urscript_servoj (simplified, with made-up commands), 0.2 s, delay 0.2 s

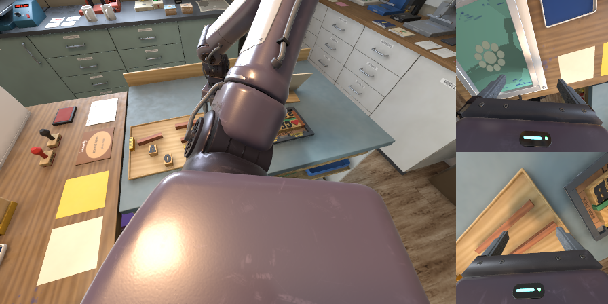R joints 29 134 -78 109 -41 24 4, 144 -623 929, 0 0 -100, -97 24 0, 101. L joints 121 18 -115 90 -75 29 160, 507 70 1037, 0 0 -100, 0 -100 0, 110. Torso joints 722. Base. Head -85 53. Camera 61 -77 1424, 5 -59 -80, -100 -9 0
right: servoj([0.5084, 2.3420, -1.3683, 1.8981, -0.7194, 0.4210, 0.0709])
right: rq_move(20)
left: servoj([2.1109, 0.3092, -2.0051, 1.5701, -1.3175, 0.5107, 2.7841])
left: rq_move(0)
set_torso([0.722])
set_base([0.000, 0.000, 0.0000])
set_head([-1.4816, 0.9300])

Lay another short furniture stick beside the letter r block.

right: servoj([0.3329, 2.1704, -0.9762, 1.8678, -0.8597, 0.3824, -0.0402])
left: servoj([2.1116, 0.3109, -2.0041, 1.5728, -1.3176, 0.5105, 2.7854])
set_base([0.000, 0.000, -0.0003])
set_head([-1.4797, 0.9302])
